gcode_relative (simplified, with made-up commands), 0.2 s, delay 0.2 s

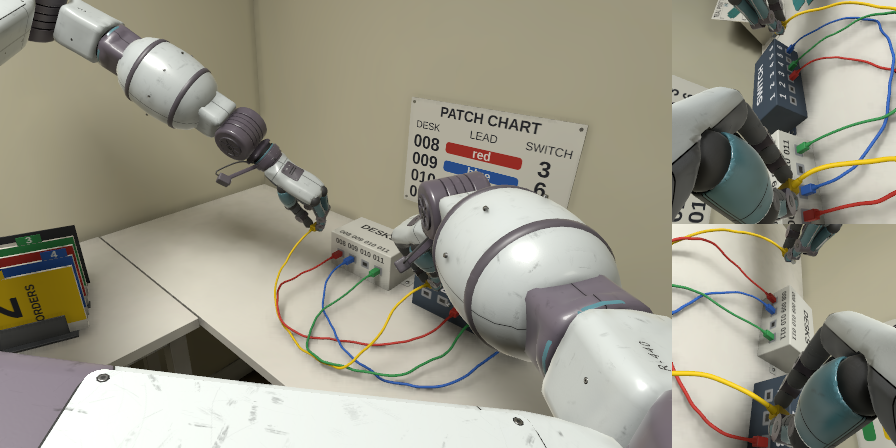R 739 75 168, 43 1 -90, 7 100 4, 2, tips 20 41 153, 25 70 155, 9 56 79. L 661 379 166, 37 20 -91, -56 83 -5, 1, tips 20 -43 153, 24 -72 155, 9 -56 79. Base. Camera 246 -437 611, 45 78 -44, 87 -50 1

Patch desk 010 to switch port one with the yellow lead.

T1 G91 G1 X7.7 Y16.6 Z-8.5 A-0.2 B0.1 C5.3 S0.0
T2 G91 G1 X14.3 Y-11.8 Z-6.5 A0.1 B0.0 C-4.4 S0.0
T2 M100 (thumb) -0.7 6.5 2.0
T2 M100 (index) -1.1 -6.8 2.4
T2 M100 (middle) 0.0 -0.3 -1.1
